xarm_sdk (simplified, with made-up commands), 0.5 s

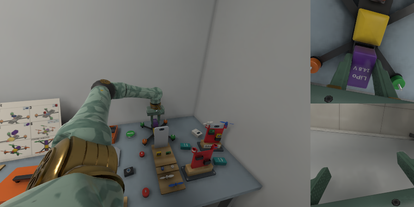R 398 -380 137, 0 0 -100, 0 100 0, 110. L 451 585 67, 0 0 -100, -95 31 0, 33. Base. Head 60 26. Camera 157 80 501, 45 78 -44, 86 -50 0
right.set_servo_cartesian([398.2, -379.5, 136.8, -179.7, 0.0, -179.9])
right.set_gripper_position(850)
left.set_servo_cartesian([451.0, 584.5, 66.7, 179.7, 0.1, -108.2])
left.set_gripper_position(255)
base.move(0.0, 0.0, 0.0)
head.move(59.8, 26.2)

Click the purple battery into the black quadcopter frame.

right.set_servo_cartesian([398.0, -379.5, 136.8, -179.8, 0.0, -179.9])
left.set_servo_cartesian([451.3, 584.7, 43.7, 180.2, 0.0, -108.7])
left.set_gripper_position(0)
head.move(59.8, 26.3)
